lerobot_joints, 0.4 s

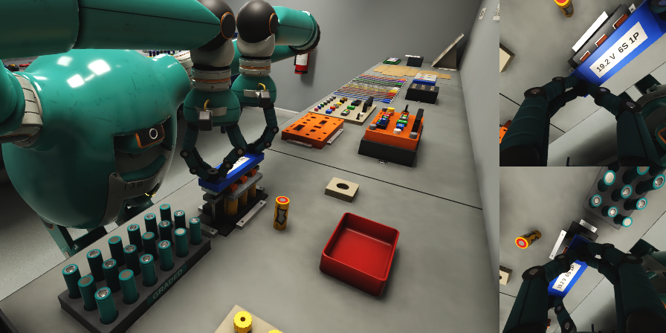R joints 142 59 -85 117 -62 85 53, 393 -57 126, 0 1 -100, -84 -54 0, 12, tips 0 -16 144, 12 15 145, -12 11 145. L joints 130 60 -70 119 -67 94 -48, 392 77 126, 1 -1 -100, -74 -67 0, 12, tips 0 15 145, 12 -14 146, -12 -15 146. Torso joints 371. Base. Camera 680 -427 383, -44 76 -47, 86 52 4
{"right_j1.pos": 142.0, "right_j2.pos": 58.7, "right_j3.pos": -85.2, "right_j4.pos": 116.5, "right_j5.pos": -62.0, "right_j6.pos": 84.5, "right_j7.pos": 53.3, "right_grip.pos": 9, "right_thumb_x.pos": 0.0, "right_thumb_y.pos": -15.7, "right_thumb_z.pos": 144.3, "right_index_x.pos": 11.5, "right_index_y.pos": 14.9, "right_index_z.pos": 145.3, "right_middle_x.pos": -11.5, "right_middle_y.pos": 11.5, "right_middle_z.pos": 145.1, "left_j1.pos": 129.7, "left_j2.pos": 60.3, "left_j3.pos": -70.0, "left_j4.pos": 118.7, "left_j5.pos": -66.8, "left_j6.pos": 94.1, "left_j7.pos": -48.4, "left_grip.pos": 10, "left_thumb_x.pos": 0.0, "left_thumb_y.pos": 14.9, "left_thumb_z.pos": 144.8, "left_index_x.pos": 11.5, "left_index_y.pos": -14.1, "left_index_z.pos": 146.0, "left_middle_x.pos": -11.5, "left_middle_y.pos": -15.0, "left_middle_z.pos": 145.8, "t1.pos": 370.8, "forward.pos": 0.0, "left.pos": 0.0, "turn_left.pos": 0.0}

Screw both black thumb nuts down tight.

{"right_j1.pos": 148.5, "right_j2.pos": 59.3, "right_j3.pos": -93.3, "right_j4.pos": 116.7, "right_j5.pos": -58.9, "right_j6.pos": 80.1, "right_j7.pos": 104.9, "right_grip.pos": 0, "right_thumb_x.pos": 0.0, "right_thumb_y.pos": 13.3, "right_thumb_z.pos": 128.3, "right_index_x.pos": 11.5, "right_index_y.pos": -6.7, "right_index_z.pos": 135.4, "right_middle_x.pos": -11.5, "right_middle_y.pos": -7.5, "right_middle_z.pos": 136.1, "left_j1.pos": 124.2, "left_j2.pos": 58.9, "left_j3.pos": -63.0, "left_j4.pos": 118.5, "left_j5.pos": -68.5, "left_j6.pos": 98.9, "left_j7.pos": -101.9, "left_grip.pos": 0, "left_thumb_x.pos": 0.0, "left_thumb_y.pos": -12.3, "left_thumb_z.pos": 129.7, "left_index_x.pos": 11.5, "left_index_y.pos": 5.8, "left_index_z.pos": 137.0, "left_middle_x.pos": -11.5, "left_middle_y.pos": 4.7, "left_middle_z.pos": 136.9, "t1.pos": 370.6, "forward.pos": -0.2, "left.pos": 0.2, "turn_left.pos": 0.0}
